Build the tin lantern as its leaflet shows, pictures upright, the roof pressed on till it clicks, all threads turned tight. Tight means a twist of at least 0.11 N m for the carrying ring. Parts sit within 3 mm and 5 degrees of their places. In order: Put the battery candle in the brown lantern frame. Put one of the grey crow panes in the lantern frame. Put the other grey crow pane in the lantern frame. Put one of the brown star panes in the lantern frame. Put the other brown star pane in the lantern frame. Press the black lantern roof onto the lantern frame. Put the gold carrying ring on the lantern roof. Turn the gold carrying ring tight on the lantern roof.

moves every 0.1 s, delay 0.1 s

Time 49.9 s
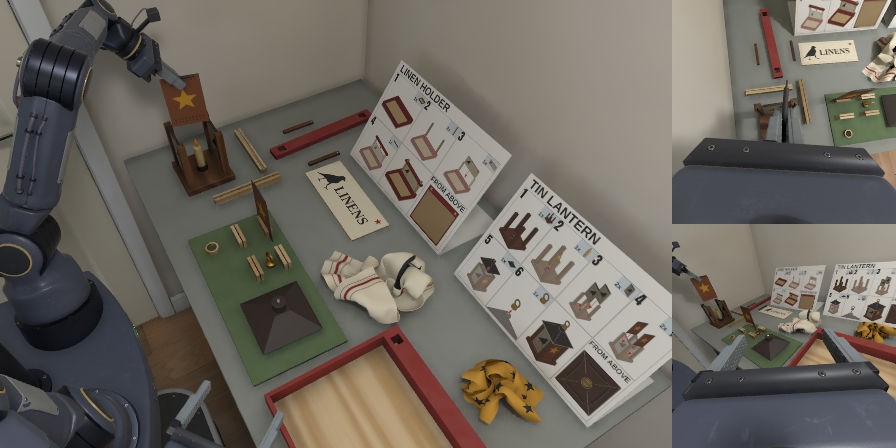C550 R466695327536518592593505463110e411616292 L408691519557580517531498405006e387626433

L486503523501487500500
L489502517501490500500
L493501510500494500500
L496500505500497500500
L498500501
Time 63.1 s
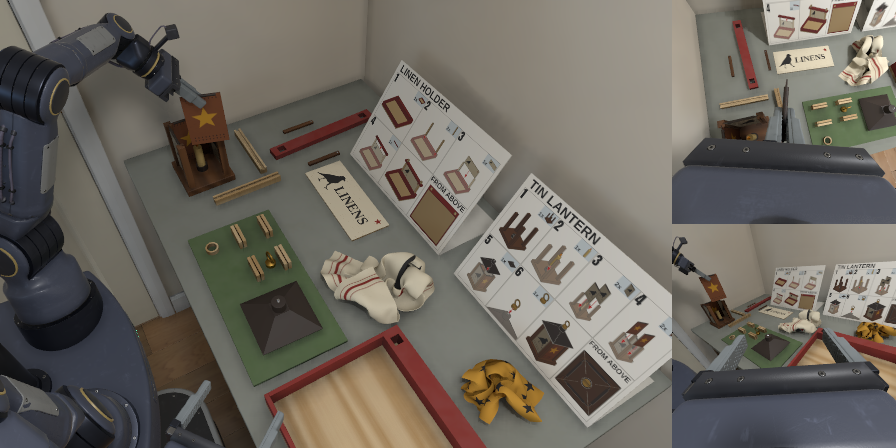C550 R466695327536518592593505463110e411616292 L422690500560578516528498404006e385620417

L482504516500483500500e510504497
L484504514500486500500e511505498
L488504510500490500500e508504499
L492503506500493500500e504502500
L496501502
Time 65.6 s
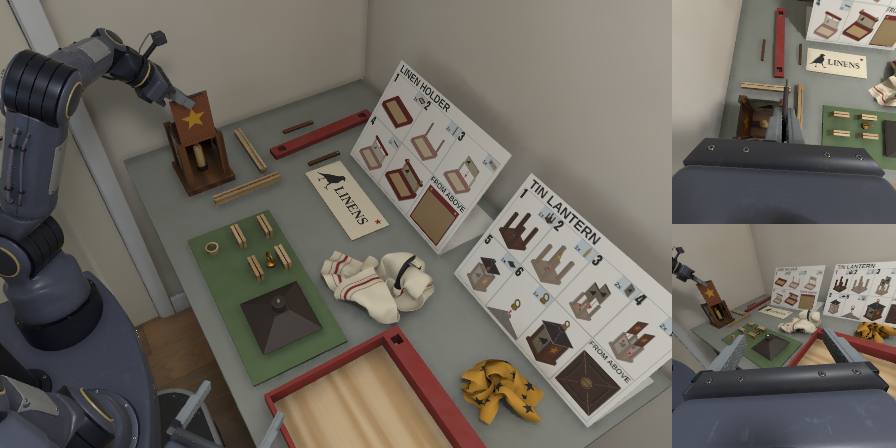C550 R466695327536518592593505463110e411616292 L415697507555578529549498413006e389622418

L500513499501499501500
L500520499
L500524499501500501500
L500531499501500501500
L499538499e508509516
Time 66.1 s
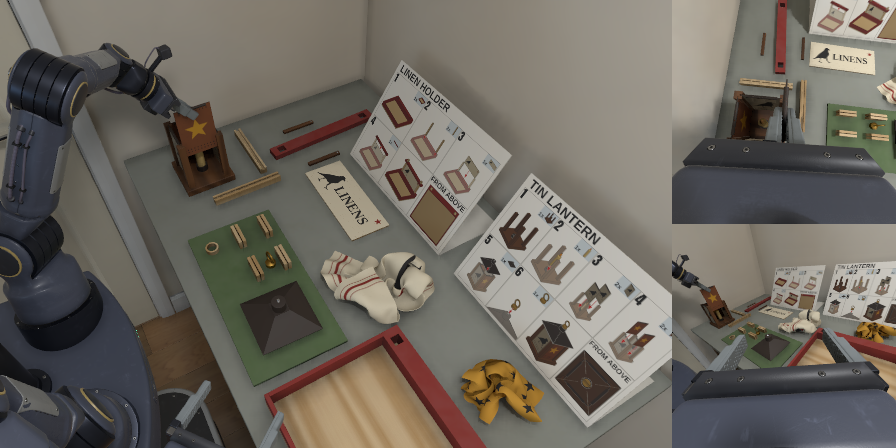C550 R466695326536518592593505463110e411616292 L415707507554579531550500413006e390623420

L499541499e510511520
L499538500e508511521
L498531500e507510518
L498525499e507510514
L498517499
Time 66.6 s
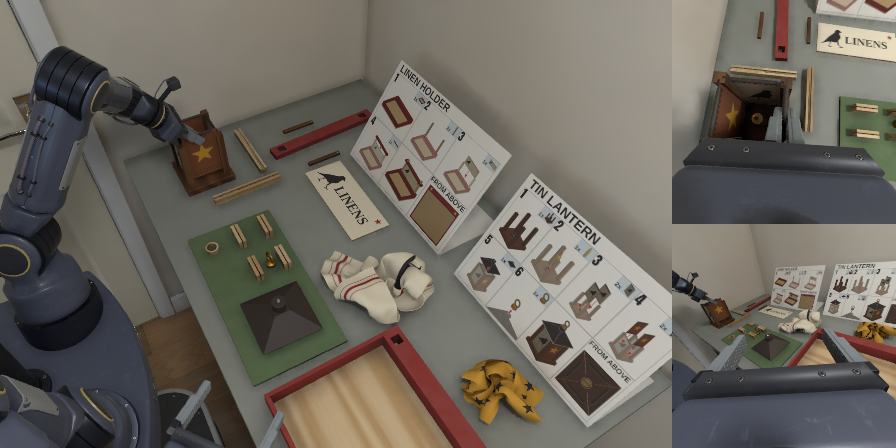C550 R466695327536518592593505463110e411616292 L415726507553579531550500413006e394628430

L499511500
L499504500
hold
hold
L499499500500500500518
hold
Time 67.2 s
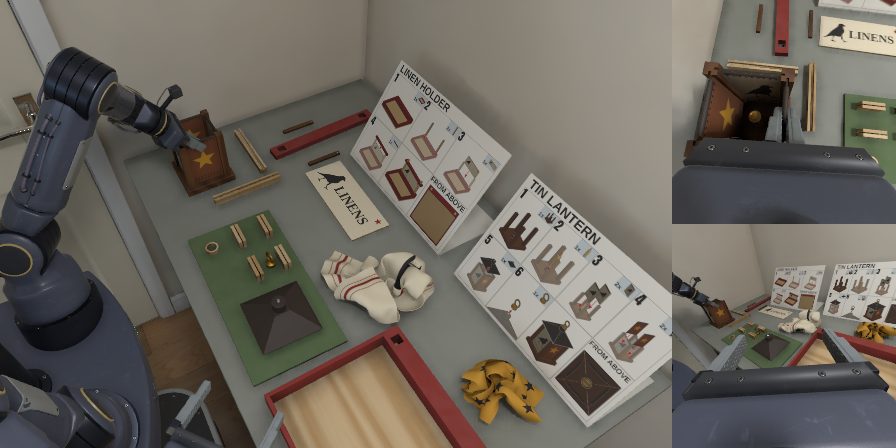C550 R466695326536518592593505463110e411616292 L415731507553579531550500413006e396631433

hold
hold
hold
hold
L499499499
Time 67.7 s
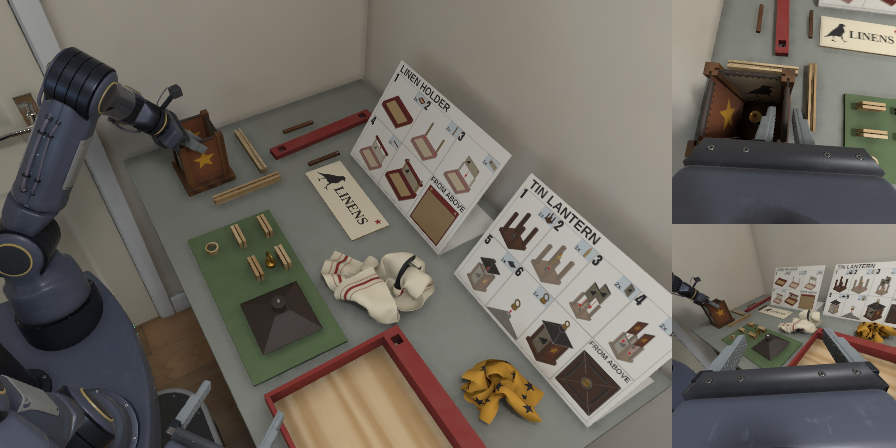C550 R466695327536518592593505463110e411616292 L415731507553579531550500413024e396631433

L495494497
L490486494
L484476489
L482471483500501500534e479481477
L493477471500506500500e482483473
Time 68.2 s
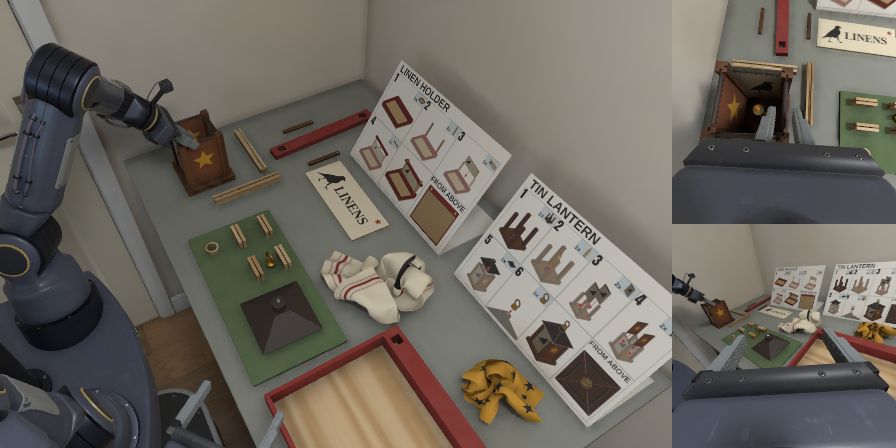C550 R466695327536518592593505463110e411616292 L410723504553579531550500413024e391627429

L508489460500510500500
L520500453500514500500
L526507453500515500500
L528510454499515500500e501498484
L530510452499516500500e504499484
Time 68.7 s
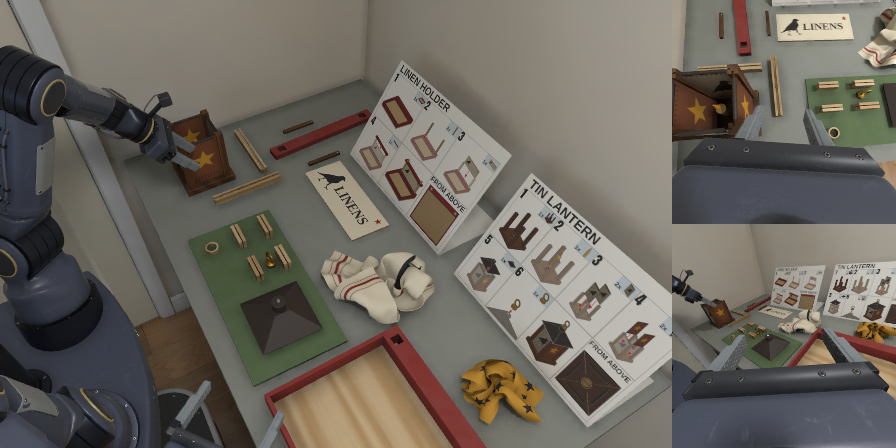C550 R466695326536518592593505463110e411616292 L418721483559579520531501405058e383620417

L529510452500516500500e504499485
L529510451500516500500e504499486
L528510453500515500500e505501486
L528509453500515500500e507502486
L527509453499515500500e509503486
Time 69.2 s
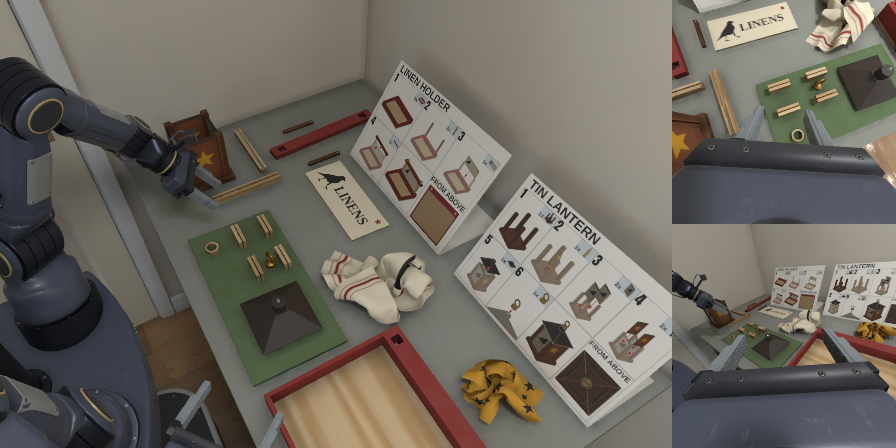C550 R466695326536518592593505463110e411616292 L435727455561579501501501400058e387620407

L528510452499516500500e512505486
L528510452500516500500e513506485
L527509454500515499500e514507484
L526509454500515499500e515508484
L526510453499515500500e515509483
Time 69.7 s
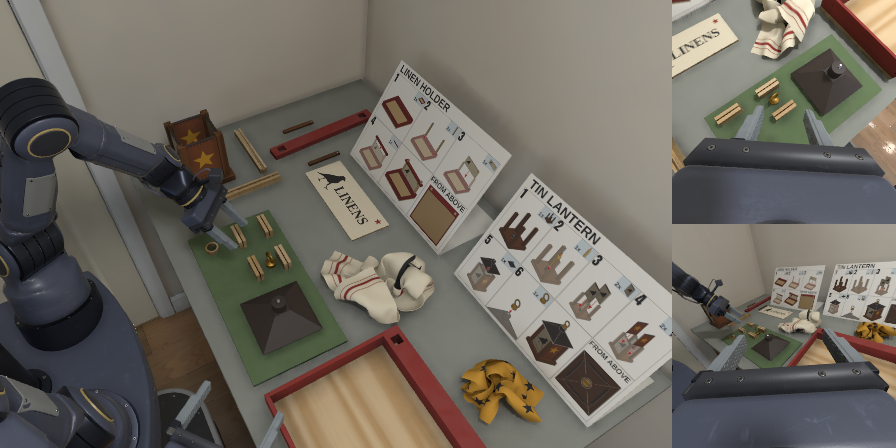C550 R466695326536518592593505463110e411616292 L450733429559579484472501404058e394623398

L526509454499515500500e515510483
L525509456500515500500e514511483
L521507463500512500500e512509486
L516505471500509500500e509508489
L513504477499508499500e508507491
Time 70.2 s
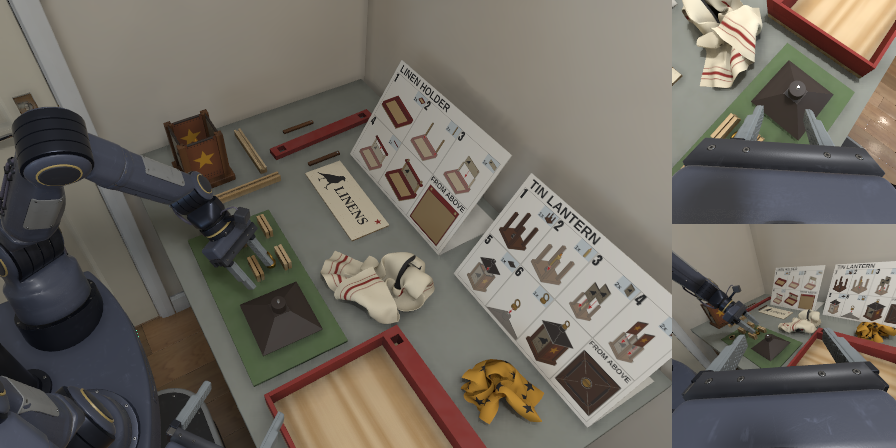C550 R466695326536518592593505463110e411616292 L461737410553580471452500412058e400628391

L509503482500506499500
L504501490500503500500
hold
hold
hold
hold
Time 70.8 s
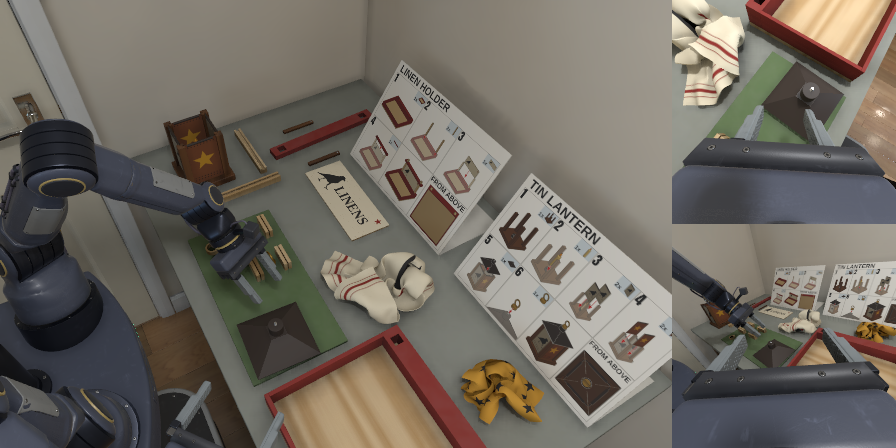C550 R466695326536518592593505463110e411616292 L465738403551579467446500416058e402630388

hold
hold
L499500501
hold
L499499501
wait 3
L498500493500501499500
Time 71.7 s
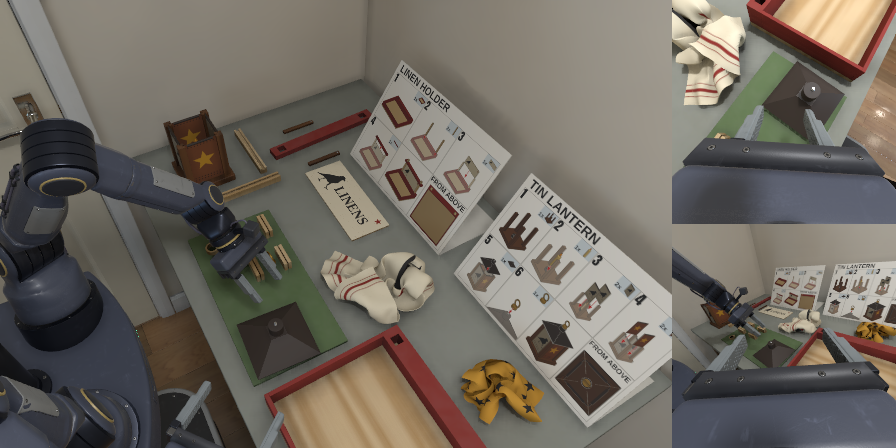C550 R466695326536518592593505463110e411616292 L465738404551579467446500416058e402630388

L498500484500502499500
L498499476500502500500
L499499472500502500500
L498500475500502500500
L498500483e497501489
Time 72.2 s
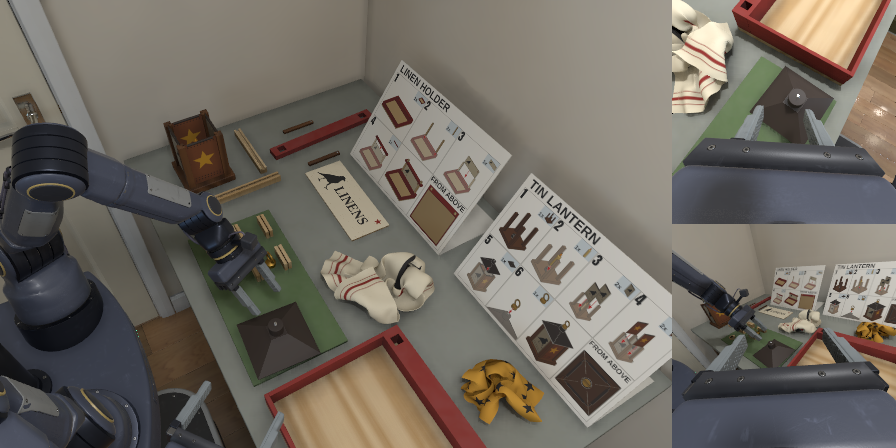C550 R466695326536518592593505463110e411616292 L465738393551579466443501418058e399629383

L498499492
L499499498
hold
L499500500500501500500
hold
